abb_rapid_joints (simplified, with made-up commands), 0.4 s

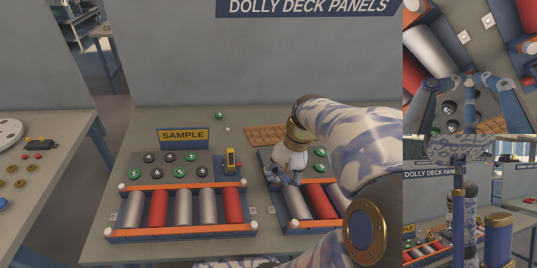R joints 13 -8 -7 124 -2 65 -48, 334 -105 927, -1 0 -100, 88 48 -1, 13, tips 0 -15 146, 12 6 146, -13 7 146. Torso joints 388. Base. Camera 23 147 1418, 73 -3 -69, -5 -100 0
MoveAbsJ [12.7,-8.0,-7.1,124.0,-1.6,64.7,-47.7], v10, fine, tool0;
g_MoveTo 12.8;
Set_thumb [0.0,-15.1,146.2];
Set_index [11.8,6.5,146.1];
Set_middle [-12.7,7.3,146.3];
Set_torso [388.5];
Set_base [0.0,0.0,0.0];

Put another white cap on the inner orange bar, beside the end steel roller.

MoveAbsJ [12.7,-7.8,-7.2,124.4,-1.6,64.1,-47.7], v10, fine, tool0;
g_MoveTo 15.5;
Set_thumb [0.0,-16.3,146.2];
Set_index [12.8,6.6,146.1];
Set_middle [-14.3,8.4,146.4];
Set_base [-0.1,0.2,0.0];
